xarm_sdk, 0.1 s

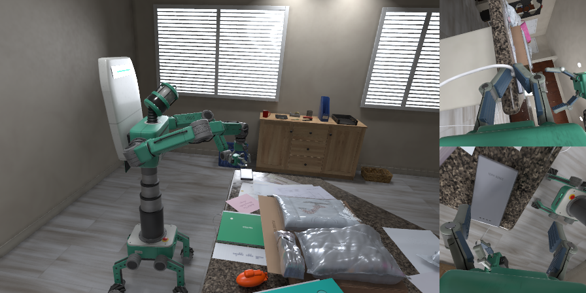R 589 -39 1008, 3 -5 -100, -100 -9 -3, 107. L 645 129 920, 62 -78 3, -2 2 100, 6. Base. Camera 462 -1526 1655, 0 94 -35, 100 1 4
right.set_servo_cartesian([588.8, -39.3, 1008.3, -178.6, -3.0, -84.7])
right.set_gripper_position(786)
left.set_servo_cartesian([644.9, 128.5, 920.0, 88.3, -0.3, 38.3])
left.set_gripper_position(44)
base.move(0.0, 0.0, 0.0)

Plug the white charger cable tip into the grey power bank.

right.set_servo_cartesian([626.2, -8.2, 999.7, -179.1, -1.1, -90.2])
left.set_servo_cartesian([644.9, 128.5, 920.1, 88.3, -0.4, 38.2])
left.set_gripper_position(0)
base.move(0.0, 0.1, 0.0)
